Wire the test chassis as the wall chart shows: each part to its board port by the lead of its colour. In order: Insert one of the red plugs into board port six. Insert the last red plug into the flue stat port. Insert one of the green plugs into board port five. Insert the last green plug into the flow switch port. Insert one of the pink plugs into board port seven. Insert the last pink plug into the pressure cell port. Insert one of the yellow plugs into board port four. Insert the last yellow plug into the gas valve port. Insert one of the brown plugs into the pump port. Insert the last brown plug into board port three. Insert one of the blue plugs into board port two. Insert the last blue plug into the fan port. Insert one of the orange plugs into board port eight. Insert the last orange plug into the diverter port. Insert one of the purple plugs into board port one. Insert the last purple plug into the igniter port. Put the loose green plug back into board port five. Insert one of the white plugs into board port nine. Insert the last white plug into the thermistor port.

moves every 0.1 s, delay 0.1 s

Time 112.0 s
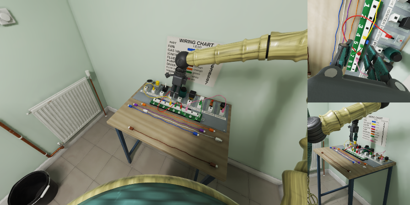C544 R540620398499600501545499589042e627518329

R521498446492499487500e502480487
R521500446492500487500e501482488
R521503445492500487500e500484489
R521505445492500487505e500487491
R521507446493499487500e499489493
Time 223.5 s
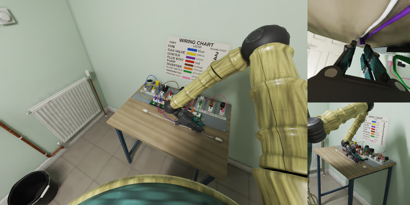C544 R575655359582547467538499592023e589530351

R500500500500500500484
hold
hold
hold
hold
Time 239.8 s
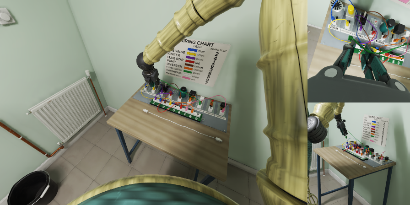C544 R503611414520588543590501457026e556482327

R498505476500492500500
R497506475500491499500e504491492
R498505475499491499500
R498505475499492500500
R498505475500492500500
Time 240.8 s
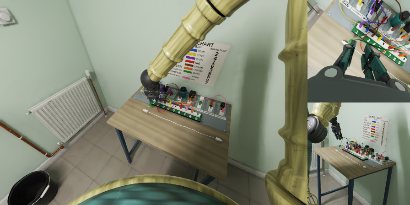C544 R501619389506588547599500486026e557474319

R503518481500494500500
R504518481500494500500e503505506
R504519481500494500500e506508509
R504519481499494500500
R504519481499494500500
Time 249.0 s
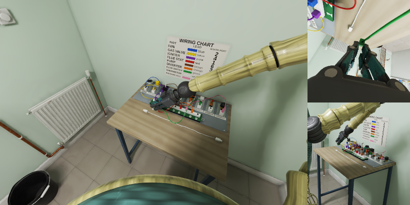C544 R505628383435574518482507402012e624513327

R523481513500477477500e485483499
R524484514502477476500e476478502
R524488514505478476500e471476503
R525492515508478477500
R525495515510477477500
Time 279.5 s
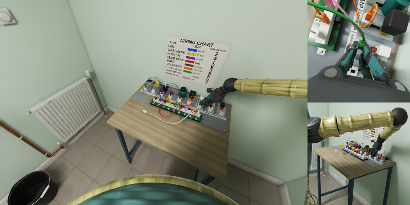C544 R596652410460589521546499589015e664546302

R500506499
R500504499
R500501499
R500499500
R500498500
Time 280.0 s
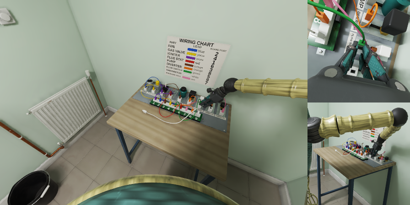C544 R596652410460590521546500589015e663545302

hold
hold
R500498499500501500511
hold
hold
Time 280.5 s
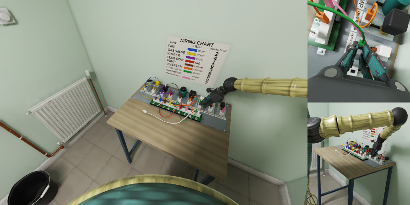C544 R596652410461590520546500589024e663544302

hold
R500496500
R503490498
R506481496
R509472495
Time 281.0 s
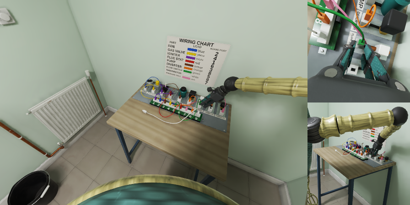C544 R597649409461590520546500589026e665543299

R512467494e510493480
R513464493e510493479
R513464493e509493480
R511466493e508494481
R509472494
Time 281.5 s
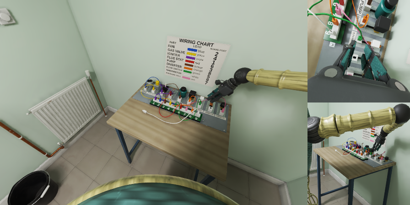C544 R604631406461590521546500589026e670539288

R506480496
R504488498
hold
hold
hold
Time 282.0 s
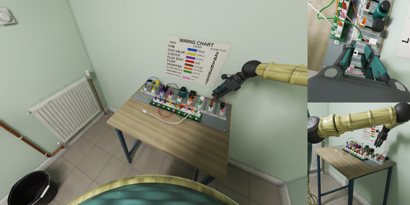C544 R607623404461590520546500589026e671538285

R499499500
R499499500
R498499500
R494499500498504499500
R489499499496509499503
R480497498494514498500
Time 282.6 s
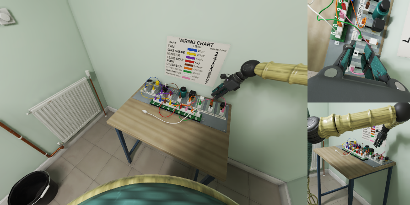C544 R605623404462590520550502587026e670537286

R473497497492520497500
R467496497489525496500e476467521
R464495497488528496504
R463495496488528496500
R463496496488528497500
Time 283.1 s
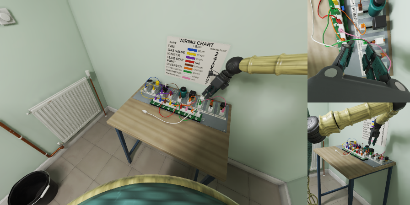C544 R587621402477596516585512552033e655517299

R463496496487529497500e457467529
R463496496487529497500e456471528
R462497497488529498500e456475527
R462498496488529499504e458480525
R462499496488528500500e462485522
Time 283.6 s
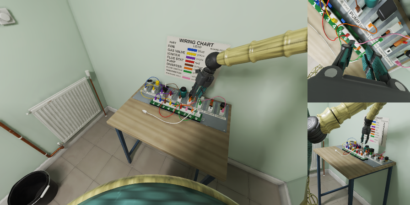C544 R567620400487599502599514496035e631501313

R461499496489529501503e465489520
R461501497489529503500
R461502496490529504500
R461504496491529505500
R461504497492529506500e484501511
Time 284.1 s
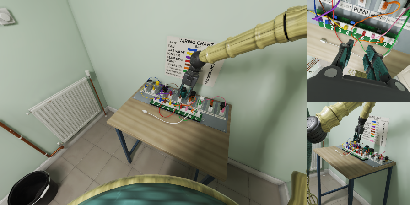C544 R548620398481598492584512447038e616497321

R461506497492529508503e489504510
R462507497493528509500e491503508
R462508497495529510500
R462509497496529510500
R462510497497529511500
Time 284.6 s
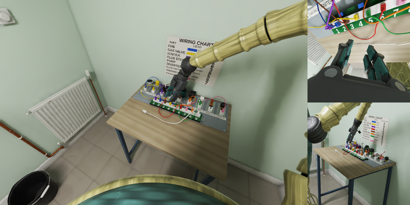C544 R525625397460592496536511407041e606497327

R463510498498529512500
R464511498498529512500
R463511498498529512500
R462511497499529512500
R464511497499528511500
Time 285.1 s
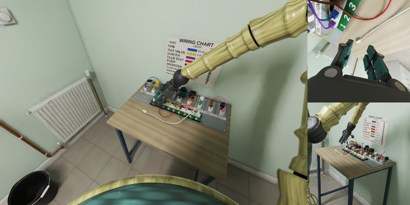C544 R506630396446583515485509401041e600497330

R467514498499526511500
R471518499500523512500
R480525499502516511500e509538520
R488529499503510509500e519546520
R494525499504505507500e523545516
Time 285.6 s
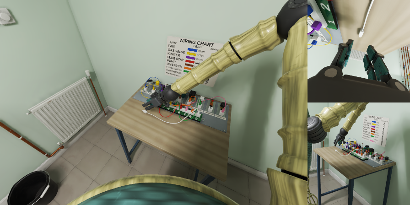C544 R490642395441571538446500416041e597512341

R499518500503502505500e520536510
R500509499502500503500
hold
hold
hold
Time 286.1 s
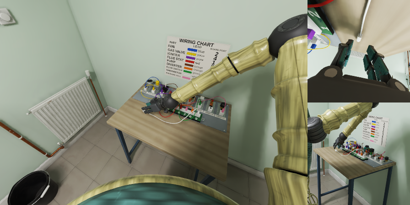C544 R490647395438567541444499417041e602522344

R497502502502500503496
R495504505505499506488
R495506507506499509500
R495507507507499510495
R495508506507500510500
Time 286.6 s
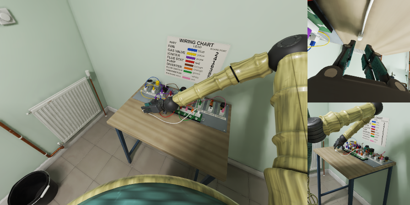C544 R487650397431556546445500416025e614540345

R495508505506500509500
R497509504504500506500
R498509502502500503500
R498509500
R498508500501500501497
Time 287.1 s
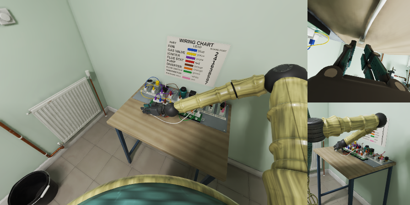C544 R486654399426547549445500417025e622557344

R499505500
R500502500500500500500
hold
R499499500500500500485
hold
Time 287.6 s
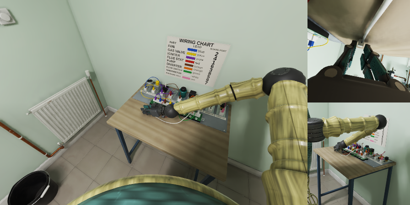C544 R486656399426547549445500417013e622561344

hold
hold
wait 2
R499492498
R499482497
R499470495500499499500
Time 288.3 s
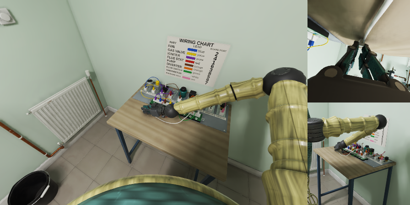C544 R486654399426546549445500417012e622557344

R502462493499497497500
R515462494498493492500e503442485
R528466496497488488500e506436478
R538473498497485486500
R542479500496484484500
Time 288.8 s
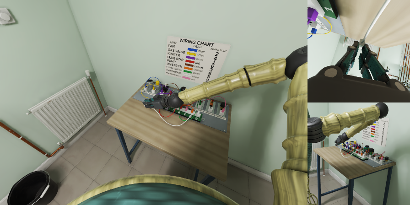C544 R494635396427556538456504410012e624528335

R544482501496483482500
R545482501496482481500e473435480
R548481501496482481500e471443481
R549482501496482480500e472453483
R550484501498481480500e475462485
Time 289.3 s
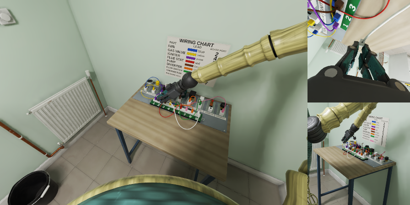C544 R519625396440579513489507401012e615499324

R551486501500481480500e477468487
R551489501502482480500
R551492501503482481500
R552494502505481481500
R552496502507481481500e485480488
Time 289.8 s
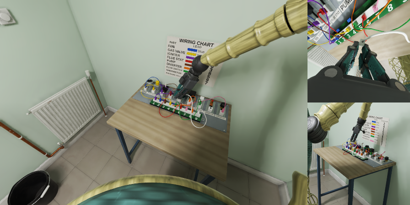C544 R546619396469595500526509404012e606485316

R551499502509482482500e487482487
R552500502511482483500e487482487
R551501502512482483500e486482488
R550502502512482483500e484483489
R551502502512481483500
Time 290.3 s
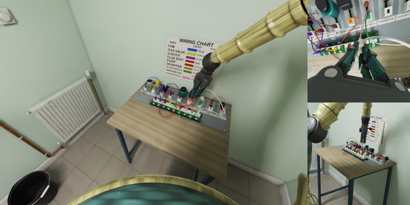C544 R574619398497599514559513421012e601476309

R551502502512481483500
R549503502512482484500
R547506502512483485500
R538513502510486487500
R527521501507490490500
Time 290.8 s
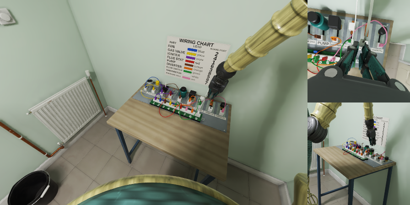C544 R598621399514592535583508445012e588470308

R515528500504494494500
R506532500
R502530500500499498500
R500523500
R499513500
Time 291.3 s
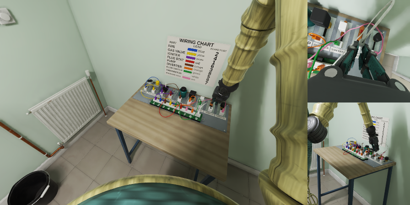C544 R606636399519588543589503454012e557483327

R499505499
hold
hold
hold
hold
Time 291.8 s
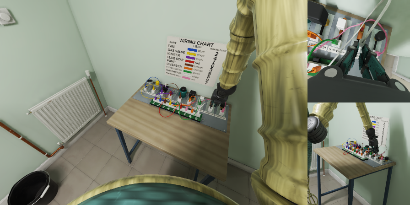C544 R606639399519588543589503454012e555484329

hold
R498508498501501499500
R496516497501501498500
R493520497501501497500e454528519
R494519497501501497500e458529517
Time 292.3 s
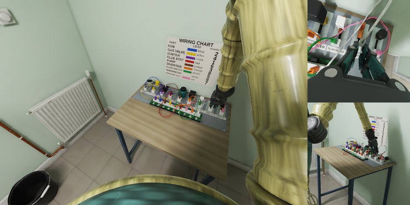C544 R605643398521588544588502453012e543491334

R497516497e472523513
R499513498500500499500e486517509
R500508499e494509505
R500504500e498504502
R499502500e499503502
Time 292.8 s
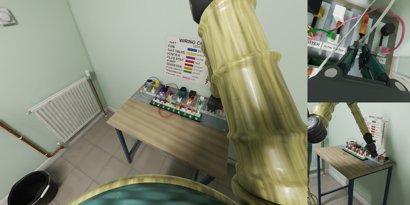C544 R604650397523587544588500453012e535499338

R500503499e499503502
Re499502501
R499501499
hold
R499501499
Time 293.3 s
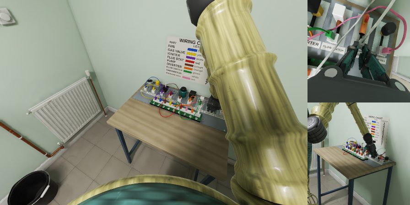C544 R604651397524587544588500453012e534500339

hold
R499502499
R499503499
R499504500
hold
